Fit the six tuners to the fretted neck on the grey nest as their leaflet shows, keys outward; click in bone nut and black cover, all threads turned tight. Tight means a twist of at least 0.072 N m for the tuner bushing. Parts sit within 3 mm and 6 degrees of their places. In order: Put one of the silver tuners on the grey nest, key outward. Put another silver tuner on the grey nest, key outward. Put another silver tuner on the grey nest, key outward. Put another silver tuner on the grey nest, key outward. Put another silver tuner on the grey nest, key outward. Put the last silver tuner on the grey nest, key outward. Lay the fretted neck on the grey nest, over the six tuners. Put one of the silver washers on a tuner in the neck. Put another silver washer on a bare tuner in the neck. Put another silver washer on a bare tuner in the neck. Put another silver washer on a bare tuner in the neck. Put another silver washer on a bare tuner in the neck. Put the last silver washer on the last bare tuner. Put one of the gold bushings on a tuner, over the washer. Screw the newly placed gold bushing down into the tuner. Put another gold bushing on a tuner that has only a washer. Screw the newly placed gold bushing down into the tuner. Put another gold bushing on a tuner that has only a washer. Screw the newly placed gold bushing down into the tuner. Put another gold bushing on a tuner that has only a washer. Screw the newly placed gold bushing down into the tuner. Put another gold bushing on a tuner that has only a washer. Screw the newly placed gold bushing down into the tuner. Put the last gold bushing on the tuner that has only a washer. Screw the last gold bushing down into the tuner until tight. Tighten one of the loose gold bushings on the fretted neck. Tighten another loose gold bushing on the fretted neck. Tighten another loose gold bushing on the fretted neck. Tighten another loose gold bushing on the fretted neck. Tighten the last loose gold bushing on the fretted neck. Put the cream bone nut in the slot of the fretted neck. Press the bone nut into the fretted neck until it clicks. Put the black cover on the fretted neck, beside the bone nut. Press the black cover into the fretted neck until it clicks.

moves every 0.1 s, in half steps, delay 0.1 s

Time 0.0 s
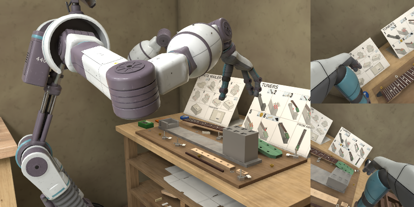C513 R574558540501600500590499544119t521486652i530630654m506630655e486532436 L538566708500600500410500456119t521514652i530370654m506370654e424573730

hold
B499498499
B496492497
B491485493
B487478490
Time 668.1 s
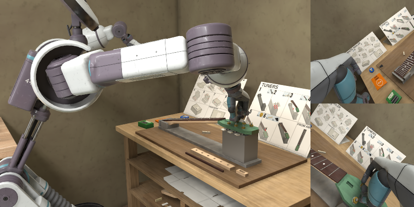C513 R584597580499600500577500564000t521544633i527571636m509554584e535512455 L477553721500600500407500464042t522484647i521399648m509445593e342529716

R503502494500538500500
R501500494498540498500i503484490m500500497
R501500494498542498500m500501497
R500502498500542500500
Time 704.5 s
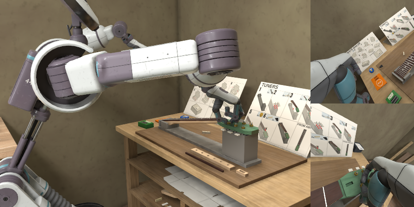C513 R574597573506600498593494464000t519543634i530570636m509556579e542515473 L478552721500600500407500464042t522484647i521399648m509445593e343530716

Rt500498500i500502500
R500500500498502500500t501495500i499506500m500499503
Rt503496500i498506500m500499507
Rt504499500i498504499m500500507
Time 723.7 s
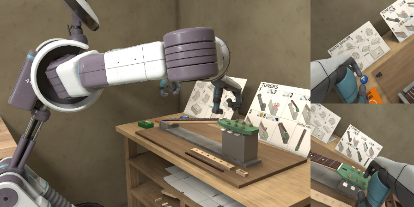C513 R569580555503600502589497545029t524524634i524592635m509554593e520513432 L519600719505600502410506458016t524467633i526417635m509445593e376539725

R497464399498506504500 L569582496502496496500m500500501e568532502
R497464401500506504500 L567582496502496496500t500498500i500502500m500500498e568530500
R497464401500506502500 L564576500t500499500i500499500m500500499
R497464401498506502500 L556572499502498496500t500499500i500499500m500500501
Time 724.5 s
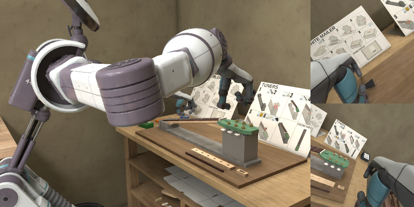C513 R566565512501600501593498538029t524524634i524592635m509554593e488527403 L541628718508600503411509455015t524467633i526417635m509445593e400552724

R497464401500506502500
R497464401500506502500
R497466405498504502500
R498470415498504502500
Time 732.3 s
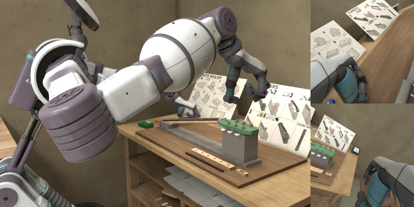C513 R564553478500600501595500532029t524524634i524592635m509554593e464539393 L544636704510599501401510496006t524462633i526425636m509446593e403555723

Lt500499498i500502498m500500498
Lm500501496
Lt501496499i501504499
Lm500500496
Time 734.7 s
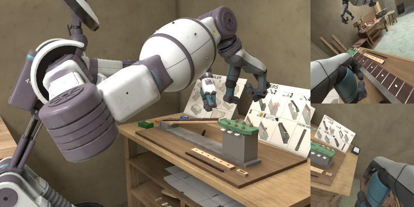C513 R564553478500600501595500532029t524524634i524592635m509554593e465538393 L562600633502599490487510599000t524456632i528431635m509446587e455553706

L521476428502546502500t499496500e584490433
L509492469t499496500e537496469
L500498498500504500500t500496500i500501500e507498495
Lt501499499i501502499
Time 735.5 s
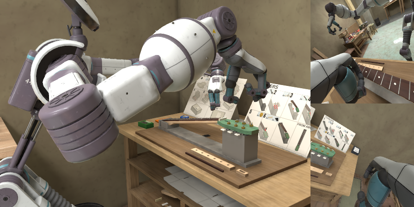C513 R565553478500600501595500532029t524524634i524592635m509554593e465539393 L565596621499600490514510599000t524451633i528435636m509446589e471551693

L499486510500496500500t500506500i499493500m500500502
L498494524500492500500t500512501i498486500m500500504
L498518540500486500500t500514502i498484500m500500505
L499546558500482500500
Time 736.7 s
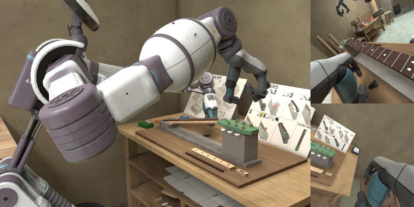C513 R565553478500600501595500532029t524524634i524592635m509554593e464539393 L565625646501599490484510598015t524466633i526417635m509446593e457562702

hold
L500502500
hold
hold
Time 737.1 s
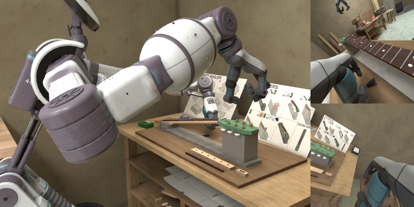C513 R564553478500600501595500532029t524524634i524592635m509554593e465539393 L565628646502599490482510598015t524466633i526417635m509446593e456564702

L486514499
L474528500
L474530500
L484522501500498500500
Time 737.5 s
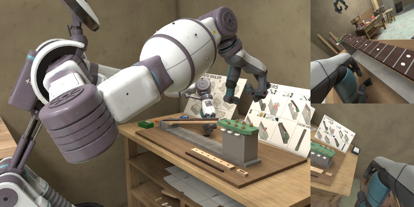C513 R565553478500600501595500532029t524524634i524592635m509554593e465539393 L562632645502600490482510598015t524466633i526417635m509446593e454566703

L492522497
L498520496
L502512498
hold
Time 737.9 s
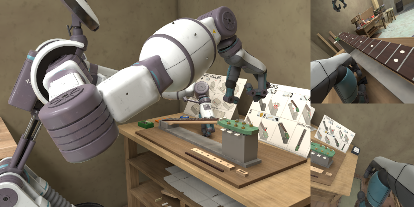C513 R564553478500600501595500532029t524524634i524592635m509554593e465539393 L560636645502600490482510598015t524466633i526417635m509446593e452568704

hold
Lt500498500i500502500
Lt500495500i500505500
Li500505500
Li501505500
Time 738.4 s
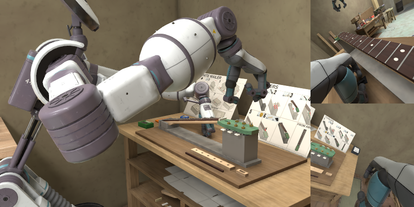C513 R564553478500600501595500532029t524524634i524592635m509554593e465539393 L560636645502600490482510598010t524463633i526420635m509446593e452569703

Li501505500
Lt500499500i501505500
Lt500498500i500505500
Lt500497500i500505500
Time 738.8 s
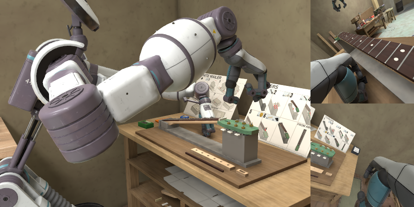C513 R564553478500600501595500532029t524524634i524592635m509554593e465539393 L560636645502600490482510598005t524461633i527427635m509446593e452569703

Lt500496500i500505500
Lt500496500i501505500
Lt500499499i500502499m500500499
Lt500496497i501503497m500500496
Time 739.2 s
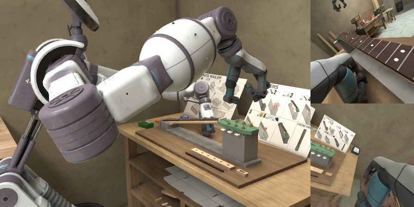C513 R564553478500600501595500532029t524524634i524592635m509554593e465539393 L560636645502600490482510598001t524459634i527430637m509446593e452568703

hold
Lt500494498i501505498m500500496
Lm500500496
Lm500500496
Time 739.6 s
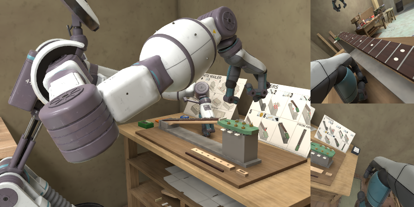C513 R564553478500600501595500532029t524524634i524592635m509554593e465539393 L560636645502600490482510598001t524459634i527430636m509446588e452569703

Lm500500496
L500502500t500496498i500504498
Lt500499499i500501499m500500501
Lt500501500i500499500m500500503
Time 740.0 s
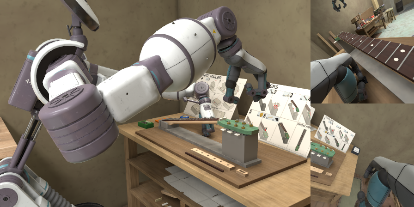C513 R564553478500600501595500532029t524524634i524592635m509554593e465539393 L560636645502600490482510598001t524459634i527430636m509445584e452568703

hold
Lt500501500i500499500m500500501
Lt500502500i500498500
Lt500504500i500496500
Lt500506500i499490500m500500502
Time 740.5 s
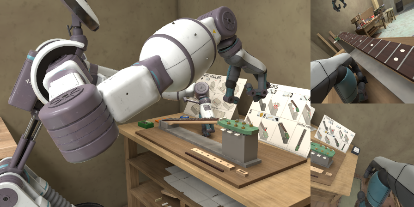C513 R564553478500600501595500532029t524524634i524592635m509554593e465539393 L560636645502600490482510598004t524461634i527428635m509446587e452569703

Lt500509502i498487500m500500504
Lt500505500i499492500m500500504
Lt500501499i499498500m500500503
Lm500500502
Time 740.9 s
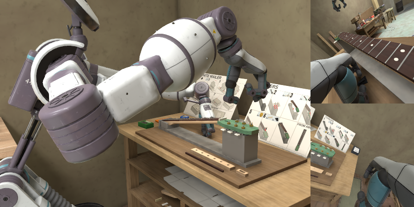C513 R564553478500600501595500532029t524524634i524592635m509554593e465539393 L560636645502600490482510598017t524468634i526416635m509446591e452569703

hold
L500500500500502500500t500499500
hold
hold
L500496500
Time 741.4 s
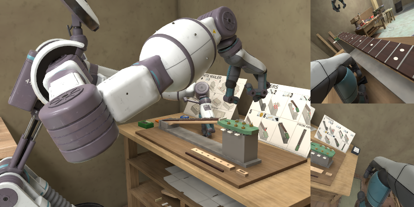C513 R564553478500600501595500532029t524524634i524592635m509554593e465539393 L560636645502600490482510598015t524467633i526417635m509446592e452569703

L500482502500498500500
L500468504e499478508
L508466503
L516472499
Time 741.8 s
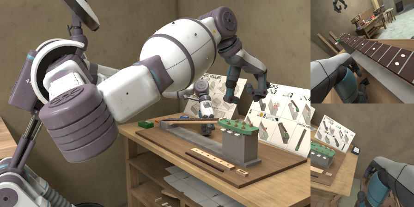C513 R565553478500600501595500532029t524524634i524592635m509554593e465539393 L560632646502600490482510598015t524467633i526417635m509446592e452567704

L520484498
L524486500
L516492501
hold
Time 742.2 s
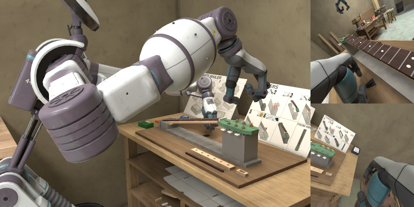C513 R565553478500600501595500532029t524524634i524592635m509554593e464539393 L565628646502599490482510598015t524467633i526417635m509446592e455565702

hold
hold
hold
L494506499506494501500t500503500i500496500
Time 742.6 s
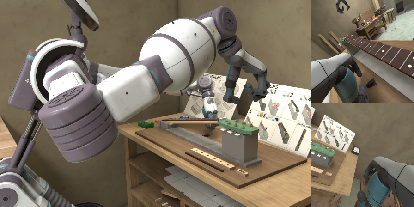C513 R564553478500600501595500532029t524524634i524592635m509554593e464539393 L565628646502600490482510598015t524467633i526417635m509446592e456564702

L486510499512490503500t500504500
L488508499510492503500
hold
hold
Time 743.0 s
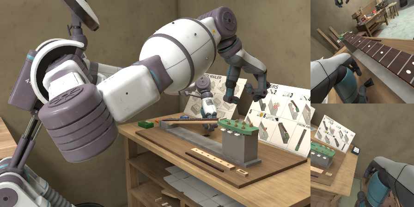C513 R564553478500600501595500532029t524524634i524592635m509554593e464539393 L563630646501600496477504597021t524470633i525413636m509446592e454563704

hold
L490510501
L482520502
L484524503
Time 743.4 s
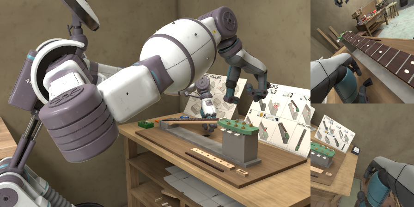C513 R565553478500600501595500532029t524524634i524592635m509554593e464539393 L562631646501600496476504597021t524470633i525413636m509446592e453563704

L492520501
L498518502
L500518500e500502500
L500512500
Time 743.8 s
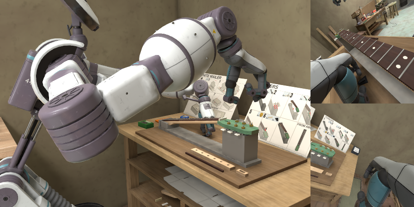C513 R564553478500600501595500532029t524524634i524592635m509554593e464539393 L560635646501600496477504597021t524470633i525413636m509446592e451566705

hold
hold
Lt500496500i500504500
Lt500495500i500505500
Li500505500
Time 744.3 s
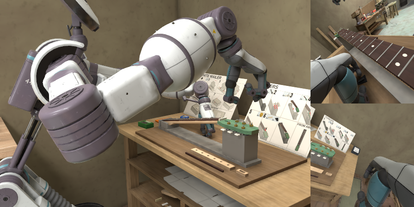C513 R564553478500600501595500532029t524524634i524592635m509554593e465539393 L560636646501600496477504597020t524470633i526414636m509446592e452566705

Li501505500
Lt500499500i501505500
Lt500498500i501505500
Lt500497500i500505500
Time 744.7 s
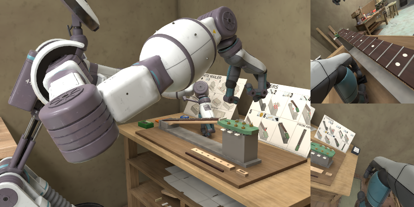C513 R564553478500600501595500532029t524524634i524592635m509554593e465539393 L560636646501600496477504597012t524465633i526421636m509446592e452566705

Lt500497500i500505500
Lt500496500i501505500
Lt500496500i501505500m499500501
Lt500496500i500500499
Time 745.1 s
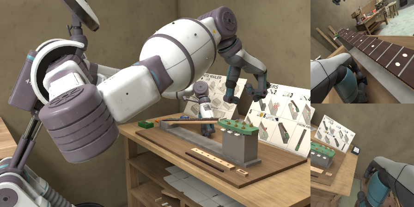C513 R564553478500600501595500532029t524524634i524592635m509554593e465539393 L560636646501600496477504597005t524462633i527427636m509446592e452566705

Lt500496500
Lt500496500
Lt500495500
Lt500495500
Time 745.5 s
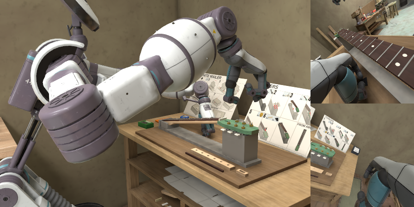C513 R564553478500600501595500532029t524524634i524592635m509554593e465539393 L560636646501600496477504597000t524457634i527428635m508446593e452566705

Lt500495500
Lt500496500
Lt500496500
Lt500500499i500502500m500500499
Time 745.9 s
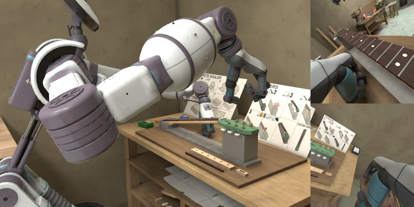C513 R564553478500600501595500532029t524524634i524592635m509554593e465539393 L560636646501600496477504597000t524451634i527427635m508446593e452566705

Lt500499498i500504499m501500496
hold
Lt501497498i501504498m500500496
Lm500500496
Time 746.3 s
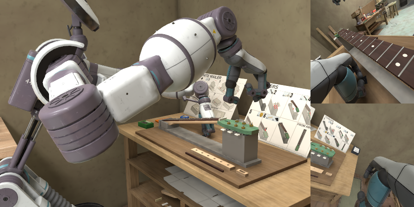C513 R564553478500600501595500532029t524524634i524592635m509554593e465539393 L560636646501600496477504597000t524452633i527428635m509446590e452566705

Lm500500496
Lm500500496
L500486500m500500496
L500460500m500500496
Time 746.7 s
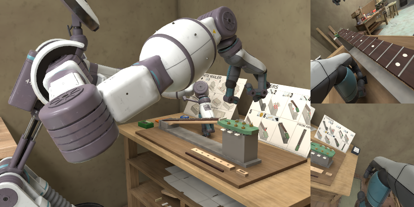C513 R564553478500600501595500532029t524524634i524592635m509554593e465539393 L560636646501600496477504597000t524451633i527428635m509445585e452566705

L500432500
L500412500m500499497e499458512
L496400496e497452514
L489398491e493452515
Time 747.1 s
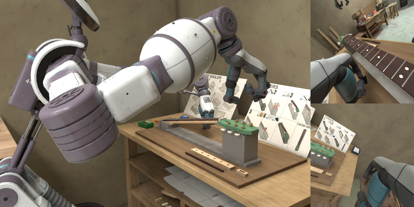C513 R565553478500600501595500532029t524524634i524592635m509554593e465539393 L560624646501600496477504597000t524452633i527428635m509445580e451560706

L474408480e484460517
L455422468e472466522
L436444454e466474523
L423466445
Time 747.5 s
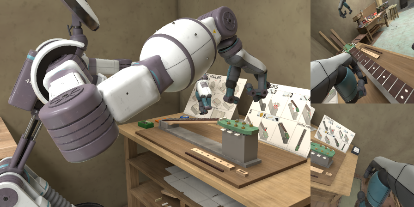C513 R565553478500600501595500532029t524524634i524592635m509554593e464539393 L555604642501600497476504597000t524452633i527428635m509444579e448551710

L419478438
L417488438e458494520
L417496438e462494517
L417506438e465500515
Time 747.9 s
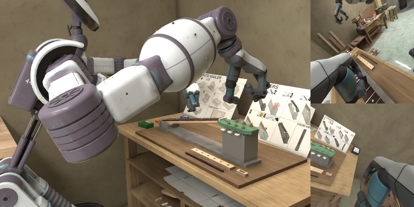C513 R564553478500600501595500532029t524524634i524592635m509554593e464539393 L538598630501600497476503597000t524452633i527428635m509444579e439548715

L427528445e469510511
L442558457e475524506
L462584472e484532501
L481600486
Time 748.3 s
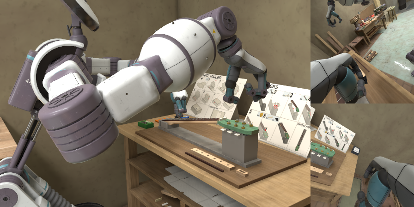C513 R564553477500600501595500532029t524524634i524592635m509554593e464539393 L522604618501600497476503597000t524452633i527428635m509444579e432550717

L494600495
L500594500
L500580500e499530494
L498560500
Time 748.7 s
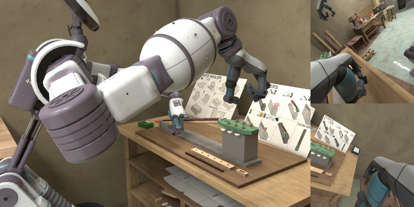C513 R565553478500600501595500532029t524524634i524592635m509554593e465539393 L520624616500600496476504597000t524452633i527428635m509444579e431559716

L500534500
L500516500
hold
hold
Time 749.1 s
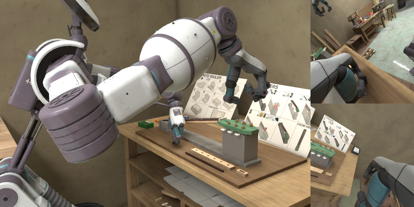C513 R564553478500600501595500532029t524524634i524592635m509554593e465539393 L519633616501600496477504597000t524452633i527428635m509444579e431563715

hold
L500502500499500508500
L502508500499500514500
L504508500497500516500
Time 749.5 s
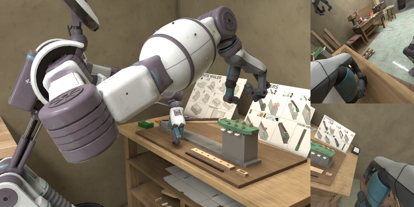C513 R564553478500600501595500532029t524524634i524592635m509554593e465539393 L519633616497600496476504597000t524452633i527428635m509444579e432563715

L502508500497500514500
L502510500499500508500
L500510500t500498499
L500506500t500499500i500501500
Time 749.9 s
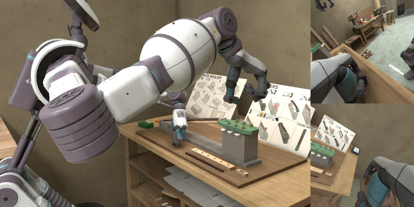C513 R565553478500600501595500532029t524524634i524592635m509554593e465539393 L519636616489599494476503597000t524452633i527428635m509444579e435564713

Lt500501500i500499500
L500502500
Lt500502500i500498500
Lt500506500i499496500m500501506
